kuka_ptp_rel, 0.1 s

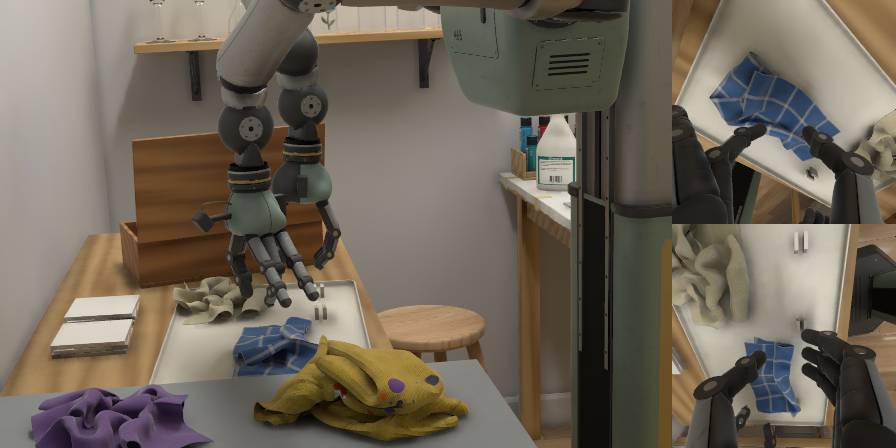R joints 101 23 -122 127 -62 -12 18, 382 -107 110, 7 0 -100, -98 17 -7, 40, tips 0 -30 145, 23 28 147, 0 28 147, -23 28 147. L joints 96 11 -117 99 -64 2 -69, 471 31 99, -1 1 -100, 42 -91 -1, 40, tips 0 30 145, 23 -103 129, 0 -28 147, -23 -101 131. Torso joints 747. Base. Camera 666 1471 511, -21 -95 -22, -97 22 -5

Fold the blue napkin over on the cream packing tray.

R: PTP_REL {A1 0.27, A2 0.98, A3 -0.25, A4 0.25, A5 -0.27, A6 0.85, A7 -0.76}
R: GRIP(40.8)
L: PTP_REL {A1 -0.16, A2 -1.95, A3 -0.54, A4 -2.01, A5 0.30, A6 1.05, A7 -4.12}
